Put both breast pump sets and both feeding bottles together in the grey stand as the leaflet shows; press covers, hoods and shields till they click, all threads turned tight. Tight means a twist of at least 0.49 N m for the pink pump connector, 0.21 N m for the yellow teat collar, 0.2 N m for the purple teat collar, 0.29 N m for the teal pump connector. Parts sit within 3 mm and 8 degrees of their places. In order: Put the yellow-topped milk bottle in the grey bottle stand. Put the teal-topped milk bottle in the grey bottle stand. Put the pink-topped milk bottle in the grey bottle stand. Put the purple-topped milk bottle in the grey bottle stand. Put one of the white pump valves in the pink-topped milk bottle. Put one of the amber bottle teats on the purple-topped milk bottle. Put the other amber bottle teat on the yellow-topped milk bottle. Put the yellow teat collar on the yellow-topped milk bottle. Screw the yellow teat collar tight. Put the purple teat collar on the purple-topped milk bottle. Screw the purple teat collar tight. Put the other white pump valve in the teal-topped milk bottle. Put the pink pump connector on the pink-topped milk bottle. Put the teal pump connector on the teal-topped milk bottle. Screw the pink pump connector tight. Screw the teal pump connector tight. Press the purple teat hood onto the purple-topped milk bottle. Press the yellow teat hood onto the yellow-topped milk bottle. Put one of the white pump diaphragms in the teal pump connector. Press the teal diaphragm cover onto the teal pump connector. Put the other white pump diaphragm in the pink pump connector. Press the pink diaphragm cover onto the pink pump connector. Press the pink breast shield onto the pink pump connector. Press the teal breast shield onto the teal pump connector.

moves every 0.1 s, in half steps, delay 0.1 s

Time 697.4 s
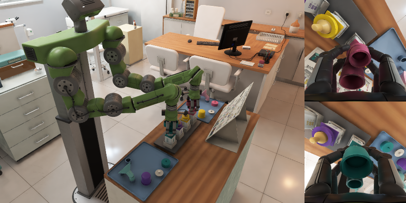C533 R522704494501600501494501400022t519482645i518520646m482519646r482481646e446655485 L561705549500600500484500599023t518519646i518481646m482481646r482519645e488666561

Ri502456472m502456473r502544472 Li505533484m505533484r505469484e491476502
Ri503456472m503456473r502544472 Li505533484m505533484r505469484
Ri503456472m503456473r503544472 Li505533484m505533484r505469484
Ri503456472m503456473r503544472 Li505533484m505533484r505469484
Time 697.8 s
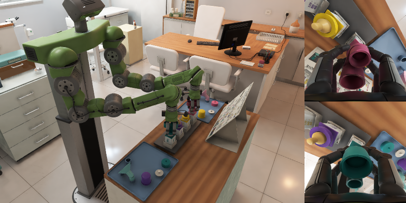C533 R522705494500600501494501400022t519482645i518520646m482519646r482481646e446655485 L561705549500600500484500599023t518519646i518481646m482481646r482519645e488664561

R498498500500504500500i503456472m503456473r503544472 L496498499500506498500i505533484m505533484r505469484
R498498500500518500500i503456472m503456473r503544472 L496498499500522498500i505533483m505533483r505469484
R496498499500538500500i503456472m503456473r503544472 L496498499500544500500i505533484m505533484r505469484
R497498497500568500500i503456472m503456473r503544472 L496498499500576500500i505533484m505533484r505469484
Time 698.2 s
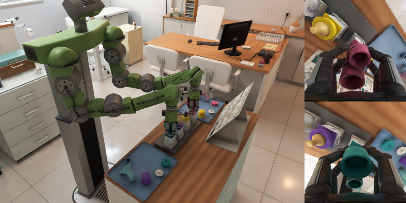C533 R522705494500600500484500401022t519482645i518520646m482519646r482481646e446655485 L561705549500600500495500600023t518519646i518481646m482481646r482519645e487664561

R497498497500592500500i503456472m503456473r503544472 L496498499500600500500i505533484m505533484r505469484
R496498499499604498500i503456472m503456473r503544472 L496498499500612500500t498475488i505536481m505536481r505466481
R496498499499608498500i503456472m503456473r503544472 L494498499500614500500t498472485i505540476m505540476r505462477
R496500499500608500500i503456472m503456473r503544472 L494498500500616500500t498469483i505544473m505544473r505458474
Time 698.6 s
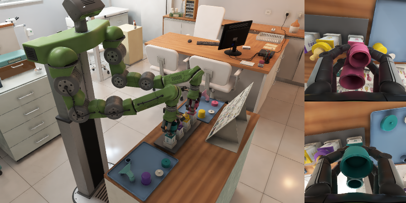C533 R522705494501600500426500433022t519482645i518520646m482519646r482481646e446659485 L561705549500600500563500577023t518519646i518481646m482481646r482519645e487660561

R498498500500610500500i503456472m503456473r503544472 L494498500500616500500t498468483i505544472m505544472r505458473
R496498499500610500500t498531484i503456472m503456473r503544472 L496498501500616500500t498469483i505544472m505544472r505458473
R496498499500608500500i503456472m503456473r503544472 L496498501500616500500i505544472m505544472r505458473
R496498499500608500500i503456472m503456473r503544472 L496498501500616500500i505544472m505544472r505458473
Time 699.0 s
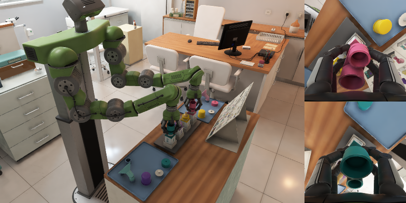C533 R522705494500600500400500507022t519482645i518520646m482519646r482481646e447663486 L561705549500600500600500503022t518519646i518481646m482481646r482519645e485656562

R496500499500610500500i503456472m503456473r503544472e506508500 L495498503500616500500i505544472m505544472r505458473e502490499
R496500499500610500500i503456472m503456473r503544472e504500501 L495498503500616500500i505544472m505544472r505458473e504500499
R496498499500610500500i503456472m503456473r503544472 L495498503500616500500i505544472m505544472r505458473
R496498501500608500500i503456472m503456473r503544472e504500501 L498498501502616500500i505544472m505544472r505458473e504494499
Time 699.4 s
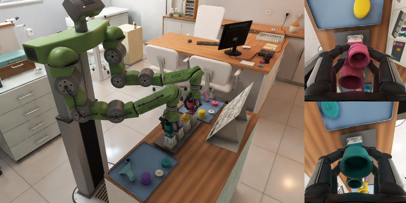C533 R522706494500600500436500577022t519482645i518520646m482519646r482481646e448665486 L561705549500600499567500426022t518518646i518481646m482481646r482519645e485654562

R496498499500608500500i503456472m503456473r503544472e502494500 L498498501502616500500i505544472m505544472r505458473e507500498
R496498501500610500500i503456472m503456473r503544472e502494500 L498498501502614500500i505544472m505544472r505458473e507504498
R496498501500608500500i503456472m503456473r503544472 L498498501500602500500i505544472m505544472r505458473e504488499
R496498501500606500500i503456472m503456473r503544472 L498498501500578500500i505544472m505544472r505458473
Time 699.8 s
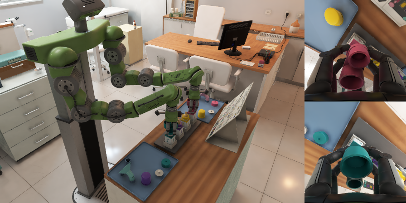C533 R522706494499600500511500599022t519482645i518520646m482519646r482481646e448665486 L561705549500600500490500400022t518518646i518481646m482481646r482519645e485654562

R498498500500596500500i503456472m503456473r503544472 L498498501500550500500i505544472m505544472r505458473
R498500500500572500500i503456472m503456473r503544472 L498498501502524500500i505544472m505544472r505458473
R498498500500544500500i503456472m503456473r503544472 Li505544472m505544472r505458473
R496498499500520500500i503456472m503456473r503544472 Li505544472m505544472r505458473
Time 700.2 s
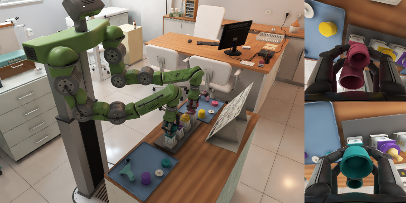C533 R522706494499600500566501575022t519482645i518520646m482519646r482481646e449668486 L561705550500600500459500409022t518518646i518481646m482481646r482519645e485651562

Ri503456472m503456473r503544472 Li505544472m505544472r505458473
Ri503456472m503456473r503544472 Li505544472m505544472r505458473
Ri503456472m504456473r503544472 Li505544472m505544472r505458473
Rt499521491i503468485m503469485r503531485 Lt499479491i503531485m503531485r503470485
Rt500505499i501492498m501492498r501508498 Lt500495499i501508498m501508498r501492498
Rt500499500i500501500m500501500r500499500 Lt500501500i500499500m500499500r500501500
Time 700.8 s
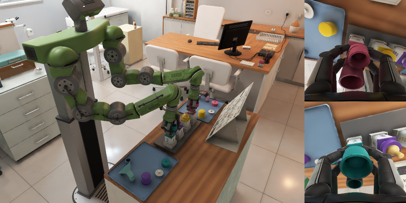C533 R522706494499600500570501571023t519482645i518520646m482519646r482481646e449668486 L561705550499600500459500409022t518519646i518481646m482481646r482519645e485651562

Rt500499500i500501500 Lt500501500i500499500m500499500r500501500
Rt499499499i500501499m500501499r500499499 Lt499501500i500499500m500499500r500501500
Rt499498500i500501500m500501500r500499500 Lt499501500i500499500m500498500r500501500
Rt499493500i500506500m500507500r500493500 Lt499507500i500492500m500493500r500506500
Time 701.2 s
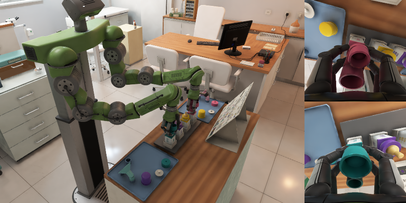C533 R522706494499600500570501571029t519479646i518523646m482522646r482478646e450668486 L561705550500600500460500409027t519521646i518478647m482478646r482522646e485651562

Rt499485500i500513500m500515500r500485500 Lt500515500i500485500m500485500r500514501
Rt500480500i500519500m500522500r500479500 Lt500523500i500480500m500481500r500522500
Rt500487500i500513500m500514500r500486500 L496498499t500517500i500487500m500487500r500518500
Ri500507500m500507500r500493500 Lt500506500r500508500
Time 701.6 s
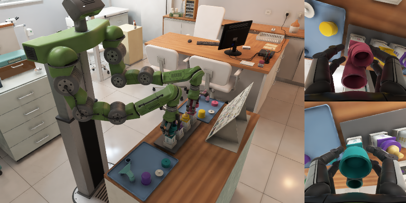C533 R522706494499600500570501572059t518462646i518537646m482538646r482463646e450668486 L561705550499600501460500408061t518539646i518463647m482463647r482538647e485651562

Rr500499500 Lr500499500
R498498500500496498500m500499500 L496496499500498500500t500497500r500497500
R498492500500480498500 L496492499500488500500
R496488499500456500500 L498490500500472500500
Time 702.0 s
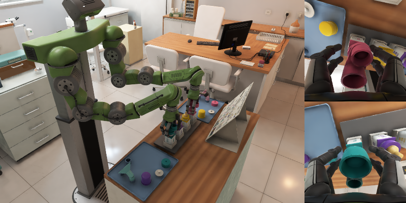C533 R522706494500600500568500574065t519459646i518540646m482541646r482459646e449668486 L561705550499600501461500408066t518541646i518460647m482460647r482541646e485651562

R496490499500426502500 L499490498500448500500
R496494499500404500500 L497492497500424498500
R498494500500392500500 L497494497500406498500
R496496499500388500500 L496496499500394500500
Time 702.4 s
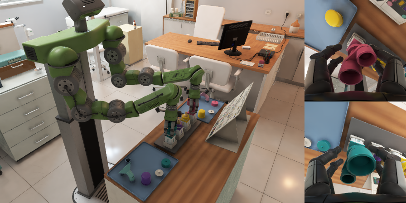C533 R522704494500600500517500599065t519459646i518541646m482540646r482459646e449665486 L561704550500600501504501400066t518541646i518460647m482460647r482541646e486652562

R496496499500388500500 L496496499500388500500
R496496499500388500500 L497496497500388500500
R498496500500388500500 L497498497500388500500
R498498500500388500500 L498498500500388500500
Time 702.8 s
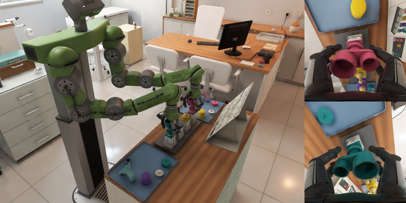C533 R522703494500600500438500578065t519459646i518541646m482540646r482459646e447661486 L561703549499600500576500435066t518541646i518460647m482460647r482541646e486657561

R496498499500388500500 L496498499500388500500
R496498499500388500500 L496498499500388500500
R496500499500388500500 L496498499500388500500
R496500499500390500500e500492500 L498498500500388500500e506508500
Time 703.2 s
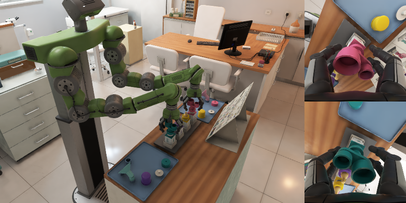C533 R522703494500600500400500507065t519459646i518541646m482540646r482459646e446657485 L561703549500600499599500513066t518541646i518460647m482460647r482541646e487661561

R498504500500392500500e502502499 L498498500500388500500e502498499
R499506498500400500500 L496498499500388500500
R497504497500424500500e502498499 L496498499500388500500e502502499
R496502499500452500500 L498498500500386500500e502496499
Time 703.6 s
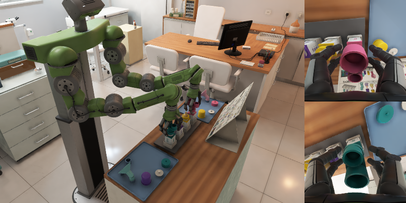C533 R522705494500600500423500436065t519459646i518541646m482540646r482459646e446656485 L561703549500600499557500582066t518541646i518460647m482460647r482541646e488663561

R496502499500478498500 L496498499500388500500e502496499
L496498499500388500500e502500499
R496498499500500500500 L496498499500388500500
L498498500500386500500
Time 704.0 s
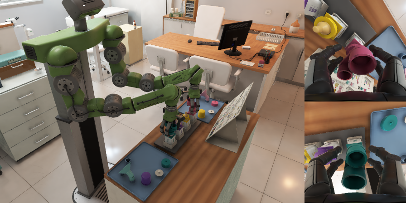C533 R522705494501600500433501425065t519459646i518541646m482540646r482459646e446656485 L561703549500600500478500598066t518541646i518460647m482460647r482541646e487663561

L498498500500386500500
L498498500500388500500
L496498499500388500500
L496498499500388500500
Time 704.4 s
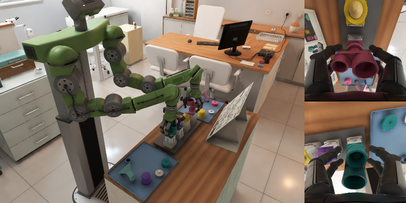C533 R522705494500600500433500426065t519459646i518541646m482540646r482459646e446655485 L561703549500600500413500549066t518541646i518460647m482460647r482541646e489667561

L496500499500390500500
L496502499500394500500
L496504499500404500500
L498504500500420498500
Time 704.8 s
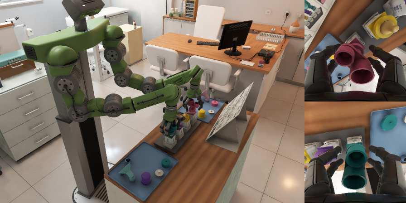C533 R522705494500600500433500426065t519459646i518541646m482540646r482459646e446655485 L561704549500600500404500471066t518541646i518460647m482460647r482541646e490669561

L498502500500446498500
L496500499500468500500
hold
hold
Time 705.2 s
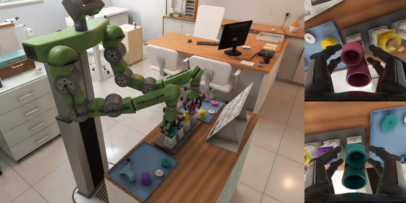C533 R522705494500600500433500426065t519459646i518541646m482540646r482459646e446655485 L561705549500600500420500439066t518541646i518460647m482460647r482541646e490670561

hold
Rt500504500i500496500m500496500r500504500 Lt500496500i500504500m500504500r500496500
Rt500505500i500495500m500495500r500505500 Lt500495500i500505500m500505500r500495500
Ri500495500r500505500 Lt500495500m500505500r500495500
Rt500505500i500495500m500495500r500505500 Lt500495500i500505500m500505500r500495500
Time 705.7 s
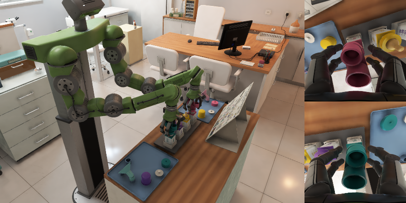C533 R522705494500600500433500426059t519463646i518537646m482537646r482463646e446655485 L561705549500600500420500440059t518537646i518463647m482463647r482537646e490670561

Rt500505500i500495500m500495500r500505500 Lt500495500i500505500m500505500r500495500
Ri500495500m500495500r500505500 Lt500495500i500505500m500505500r500495500
Rt500504500i500495500m500495500r500505500 Lt500495500i500505500m500505500r500495500
Rt500504500i500495500m500495500r500505500 Lt500495500i500505500m500505500r500495500
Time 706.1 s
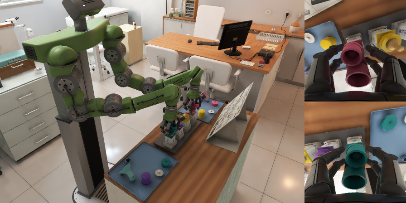C533 R522705494500600500433500426048t519468646i518532646m482532646r482468646e446655485 L561705549500600500420500440048t518532646i518468647m482468647r482532646e490670561

Rt500504500i500495500m500495500r500505500 Lt500495500i500506500m500505500r500495500
Rt500504500i500495500m500495500r500505500 Lt500495500i500506500m500505500r500495500
Rt500504500i500495500m500495500r500505500 Lt500495500i500506500m500505500r500495500
Rt500504500i500495500m500496500r500505500 Lt500495500i500506500m500505500r500495500
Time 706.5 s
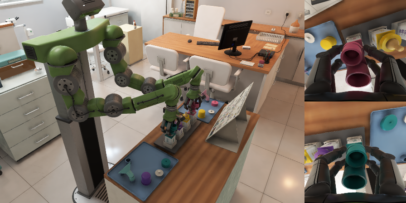C533 R522705494500600500433500426038t519473646i518526646m482526646r482473646e446655485 L561705549500600500420500440035t518526646i518474647m482474647r482526646e490670561

Rt500504500i500495500m500496500r500505500 Lt500495500i500506500m500505500r500495500
Rt500504500i500495500m500496500r500505500 Lt500501500i500501499m500505500r500495500
Rt500504500i500499500m500496500r500499500 Lm500505500r500495500
Rt500499500i500501500m500495500r500499500 Lm500505500r500495500
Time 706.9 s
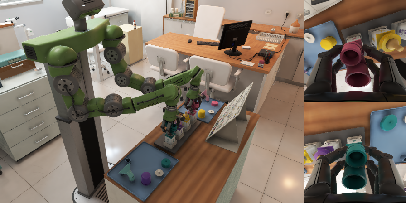C533 R522705494500600500433500426030t519477646i518523647m482522646r482477647e446655485 L561705549500600500420500440032t518524647i518476647m482479647r482521647e490670561

Rt500508498i500487496m500488496r500513496 Lt500489497i500515496m500512496r500488496
Rt500521491i500468485m500471486r500532486 Lt500479493i500529489m500526488r500474489
Rt500530486i500459478m500462478r500541478 Lt500473489i500537482m500534481r500466482
Rt500524489i500467483m500468484r500534483 Li500535483
Ri500466482m500468483r500534482 Li500535482m500532483r500467482
